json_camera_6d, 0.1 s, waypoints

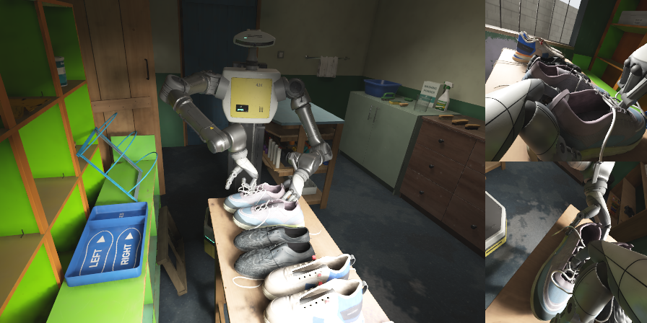R -13 111 1114, -38 87 30, 92 31 25, 59, tips 10 0 134, 16 104 135, 7 47 80, -11 43 71. L 132 161 1152, -80 58 17, -11 -41 90, 66, tips 11 -7 134, 28 -89 135, 9 -90 135, -10 -93 131. Base. Camera 869, 5 -90 -43
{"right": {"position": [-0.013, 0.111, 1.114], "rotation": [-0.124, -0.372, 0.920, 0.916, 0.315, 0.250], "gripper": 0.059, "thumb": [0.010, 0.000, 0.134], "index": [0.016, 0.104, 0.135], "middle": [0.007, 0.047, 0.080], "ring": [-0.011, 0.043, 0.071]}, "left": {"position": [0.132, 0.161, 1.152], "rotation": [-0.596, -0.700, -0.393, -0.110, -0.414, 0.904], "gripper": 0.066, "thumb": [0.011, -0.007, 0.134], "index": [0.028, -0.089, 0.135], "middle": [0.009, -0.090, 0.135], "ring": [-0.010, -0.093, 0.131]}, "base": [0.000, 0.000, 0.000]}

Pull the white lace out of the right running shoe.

{"right": {"position": [-0.012, 0.107, 1.109], "rotation": [-0.140, -0.372, 0.918, 0.865, 0.406, 0.296], "gripper": 0.058, "thumb": [0.010, 0.000, 0.134], "index": [0.016, 0.101, 0.135], "middle": [0.007, 0.047, 0.080], "ring": [-0.011, 0.043, 0.071]}, "left": {"position": [0.136, 0.178, 1.162], "rotation": [-0.601, -0.687, -0.409, -0.115, -0.433, 0.894], "gripper": 0.052, "thumb": [0.017, -0.057, 0.122], "index": [0.023, -0.059, 0.129], "middle": [0.006, -0.071, 0.131], "ring": [-0.011, -0.086, 0.131]}, "base": [0.000, 0.000, -0.001]}
